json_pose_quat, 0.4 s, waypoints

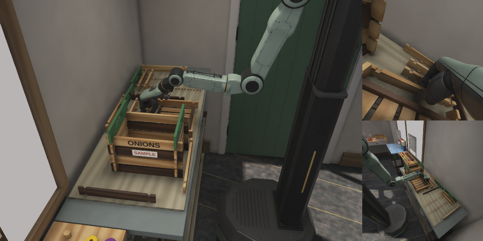R 680 -5 53, 10 0 -99, 99 -13 10, 0, tips 19 44 148, 23 67 150, 8 52 79, -13 47 71. Base. Camera 352 1271 948, 10 -81 -58, -99 -12 -1
{"arm": {"position": [0.680, -0.005, 0.053], "rotation": [0.034, 0.752, 0.657, 0.038], "gripper": 0.000, "thumb": [0.019, 0.044, 0.148], "index": [0.023, 0.067, 0.150], "middle": [0.008, 0.052, 0.079], "ring": [-0.013, 0.047, 0.071]}, "base": [0.000, 0.000, 0.000]}

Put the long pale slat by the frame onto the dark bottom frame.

{"arm": {"position": [0.680, -0.005, 0.063], "rotation": [0.033, 0.748, 0.662, 0.036], "thumb": [0.021, 0.059, 0.142], "index": [0.024, 0.052, 0.145], "ring": [-0.013, 0.045, 0.071]}, "base": [0.000, 0.000, -0.001]}
